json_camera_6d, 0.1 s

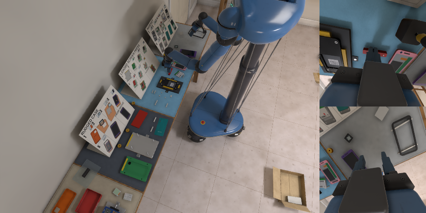R 297 -661 2004, -23 29 93, 65 -67 37, 50. L 81 -312 1938, 4 52 85, 37 -80 48, 2. Base. Camera 1518, -4 -52 -85
{"right": {"position": [0.297, -0.661, 2.004], "rotation": [-0.724, -0.690, 0.030, 0.650, -0.666, 0.367], "gripper": 0.050}, "left": {"position": [0.081, -0.312, 1.938], "rotation": [-0.928, -0.296, 0.226, 0.370, -0.798, 0.475], "gripper": 0.002}, "base": [0.000, 0.000, 0.000]}

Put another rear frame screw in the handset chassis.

{"right": {"position": [0.298, -0.661, 2.004], "rotation": [-0.724, -0.690, 0.030, 0.650, -0.666, 0.367], "gripper": 0.050}, "left": {"position": [0.081, -0.313, 1.936], "rotation": [-0.928, -0.297, 0.225, 0.370, -0.798, 0.475], "gripper": 0.000}, "base": [0.000, 0.000, 0.000]}
